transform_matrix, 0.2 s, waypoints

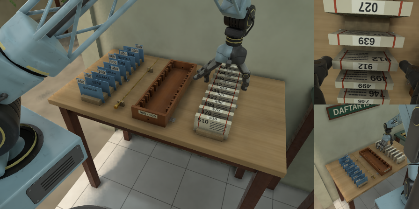R 789 -290 82, 0 0 -100, -13 99 0, 135, tips 0 -81 176, 30 123 159, 0 78 178, -30 122 160. Base. Camera -18 -456 613, 65 41 -64, 52 -85 -2
matrix: -0.991 -0.133 -0.002 0.789 -0.133 0.991 -0.004 -0.290 0.002 -0.004 -1.000 0.082; gripper: 0.135; thumb: 0.000 -0.081 0.176; index: 0.030 0.123 0.159; middle: 0.000 0.078 0.178; ring: -0.030 0.122 0.160
base: 0.000 0.000 0.000

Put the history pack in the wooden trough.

matrix: -0.991 -0.133 -0.004 0.789 -0.133 0.991 -0.006 -0.291 0.004 -0.005 -1.000 0.076; gripper: 0.123; thumb: 0.000 -0.079 0.176; index: 0.030 0.125 0.157; middle: 0.000 0.070 0.178; ring: -0.030 0.125 0.157
